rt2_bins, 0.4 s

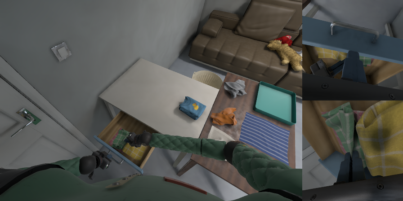R 461 229 706, 10 75 -66, -33 -60 -73, 3. L 322 298 780, 42 -21 -88, 45 89 0, 0. Base. Head 6 53. Camera 131 13 1689, 59 6 -80, 10 -100 0

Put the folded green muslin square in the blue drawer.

0 127 126 147 116 130 128 255 128 128 128 128 128 128 255 128 128 128 128 128
